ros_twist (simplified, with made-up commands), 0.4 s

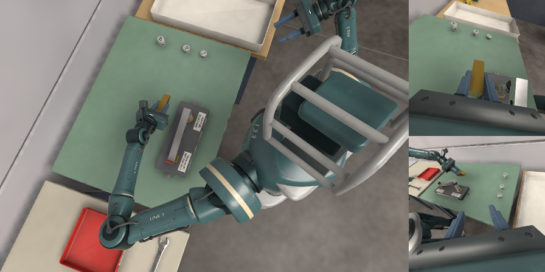R 339 -297 293, 39 74 -55, 89 -46 0, 54. L 458 176 130, 41 -70 -59, -86 -51 0, 26. Base. Camera 87 266 1027, 18 -15 -97, -64 -76 0

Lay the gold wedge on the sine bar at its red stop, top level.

right_twist: {linear: {x: 0.000, y: 0.000, z: 0.000}, angular: {x: 0.00, y: 0.00, z: 0.00}}
right_gripper: {position: 0.054}
left_twist: {linear: {x: -0.204, y: 0.108, z: 0.022}, angular: {x: -0.22, y: -0.12, z: -0.02}}
left_gripper: {position: 0.015}
cmd_vel: {linear: {x: 0.000, y: 0.000}, angular: {z: 0.000}}
